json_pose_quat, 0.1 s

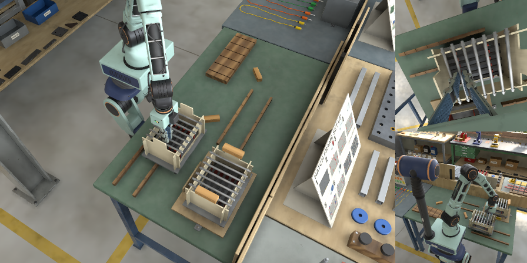R 324 -255 138, -1 -1 -100, 2 100 -1, 11. Base. Camera 797 -844 1231, -28 50 -82, 87 49 0
{"arm": {"position": [0.324, -0.255, 0.138], "rotation": [0.006, -0.011, -1.000, 0.003], "gripper": 0.011}, "base": [0.000, 0.000, 0.000]}

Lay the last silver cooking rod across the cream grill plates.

{"arm": {"position": [0.325, -0.255, 0.138], "rotation": [0.005, -0.009, -1.000, 0.003], "gripper": 0.022}}
